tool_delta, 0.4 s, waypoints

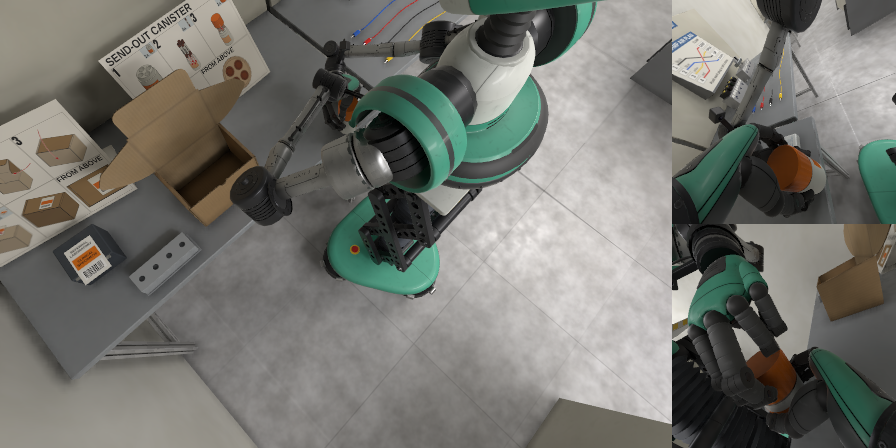R 59 917 665, 62 38 -69, -74 -3 -68, 51, tips 15 12 124, 21 77 126, 3 79 125, -12 80 122, -28 74 109. L 54 861 670, 1 100 -1, -40 -1 -92, 69, tips 15 -5 124, 23 -89 126, 6 -88 125, -10 -40 66, -21 -39 60. Base. Camera 1846, 2 94 33, 100 -2 0

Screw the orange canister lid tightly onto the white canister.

R500500500500500500485t499535492i499484497m501486497r501493499l501498501 L500499500501500401501t500500500i500500500m500500500r500500499l500500500 B500500500
